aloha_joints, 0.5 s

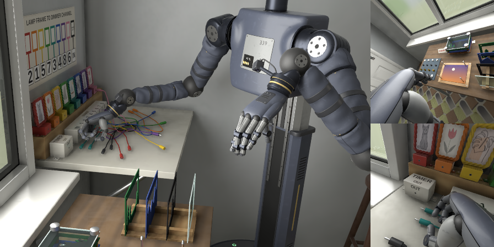R joints -11 36 10 96 35 -39 42, 506 -442 20, 37 35 -86, 79 -60 9, 7, tips 17 31 106, 18 63 108, 7 43 74, -10 40 66, -21 39 59. L joints 17 45 2 139 45 -107 33, 423 291 260, 0 0 -100, -100 0 0, 96, tips 15 12 123, 21 -106 124, 4 -106 125, -13 -107 122, -28 -104 102. Torso joints 754. Base. Camera 1150 934 646, -59 -74 -34, -79 61 5
[0.297, 0.779, 0.032, 2.429, 0.779, -1.872, 0.572, 1.00, 0.015, 0.012, 0.123, 0.021, -0.106, 0.124, 0.004, -0.106, 0.125, -0.013, -0.107, 0.122, -0.028, -0.104, 0.102, -0.200, 0.622, 0.179, 1.675, 0.610, -0.673, 0.737, 0.07, 0.017, 0.031, 0.106, 0.018, 0.063, 0.108, 0.007, 0.043, 0.074, -0.010, 0.040, 0.066, -0.021, 0.039, 0.059, 0.754, 0.000, 0.000, 0.000]

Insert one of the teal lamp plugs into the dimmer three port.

[0.297, 0.779, 0.032, 2.429, 0.779, -1.872, 0.572, 1.00, 0.015, 0.012, 0.123, 0.021, -0.106, 0.124, 0.004, -0.106, 0.125, -0.013, -0.107, 0.122, -0.028, -0.104, 0.102, -0.178, 0.593, 0.144, 1.631, 0.591, -0.634, 0.717, 0.08, 0.017, 0.031, 0.106, 0.017, 0.064, 0.108, 0.007, 0.043, 0.074, -0.010, 0.040, 0.066, -0.021, 0.039, 0.059, 0.754, 0.000, 0.000, 0.000]
